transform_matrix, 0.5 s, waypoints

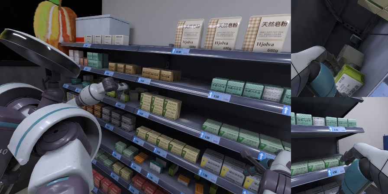R 530 -727 1164, 73 26 -63, 63 -60 49, 119, tips 21 -14 152, 30 130 154, 6 130 154. L 776 223 1172, 49 43 -76, -86 13 -49, 65, tips 21 -15 153, 30 -101 154, 6 -101 155. Base. Camera -118 -607 1501, 80 54 -26, 58 -81 10
right matrix: 0.253 0.632 0.732 0.530 0.755 -0.602 0.259 -0.727 0.605 0.488 -0.629 1.164; gripper: 0.119; thumb: 0.021 -0.014 0.152; index: 0.030 0.130 0.154; middle: 0.006 0.130 0.154
left matrix: 0.115 -0.864 0.490 0.776 -0.892 0.127 0.434 0.223 -0.438 -0.487 -0.756 1.172; gripper: 0.065; thumb: 0.021 -0.015 0.153; index: 0.030 -0.101 0.154; middle: 0.006 -0.101 0.155
base: 0.000 0.000 0.000

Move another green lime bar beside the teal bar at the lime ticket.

right matrix: 0.252 0.632 0.733 0.530 0.755 -0.602 0.260 -0.727 0.605 0.488 -0.629 1.165; middle: 0.006 0.130 0.155
left matrix: 0.106 -0.877 0.469 0.777 -0.891 0.125 0.436 0.224 -0.441 -0.464 -0.768 1.164; thumb: 0.021 -0.017 0.153; index: 0.030 -0.100 0.154; middle: 0.006 -0.100 0.155
